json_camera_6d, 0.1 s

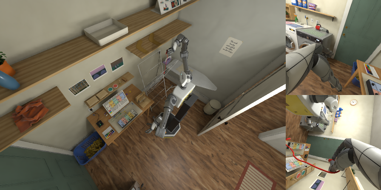R 291 -521 1352, -83 32 45, 1 82 -57, 0, tips 18 41 123, 19 61 124, 7 48 68, -11 46 60. L 52 465 1559, -75 29 60, 14 -80 58, 104, tips 9 10 133, 25 -112 135, 6 -113 135, -11 -113 131. Base. Camera 2603, 0 -55 -84
{"right": {"position": [0.291, -0.521, 1.352], "rotation": [0.555, 0.469, 0.687, 0.010, 0.822, -0.570], "gripper": 0.000, "thumb": [0.018, 0.041, 0.123], "index": [0.019, 0.061, 0.124], "middle": [0.007, 0.048, 0.068], "ring": [-0.011, 0.046, 0.060]}, "left": {"position": [0.052, 0.465, 1.559], "rotation": [-0.647, -0.518, -0.559, 0.145, -0.803, 0.577], "gripper": 0.104, "thumb": [0.009, 0.010, 0.133], "index": [0.025, -0.112, 0.135], "middle": [0.006, -0.113, 0.135], "ring": [-0.011, -0.113, 0.131]}, "base": [0.000, 0.000, 0.000]}

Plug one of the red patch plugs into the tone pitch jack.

{"right": {"position": [0.290, -0.522, 1.352], "rotation": [0.556, 0.470, 0.686, 0.010, 0.821, -0.570], "gripper": 0.000, "thumb": [0.018, 0.047, 0.120], "index": [0.020, 0.055, 0.120], "middle": [0.007, 0.048, 0.068], "ring": [-0.011, 0.046, 0.061]}, "left": {"position": [0.052, 0.465, 1.559], "rotation": [-0.648, -0.518, -0.559, 0.145, -0.804, 0.577], "gripper": 0.104, "thumb": [0.009, 0.010, 0.133], "index": [0.025, -0.112, 0.135], "middle": [0.006, -0.113, 0.135], "ring": [-0.011, -0.113, 0.131]}, "base": [-0.001, 0.034, 0.000]}
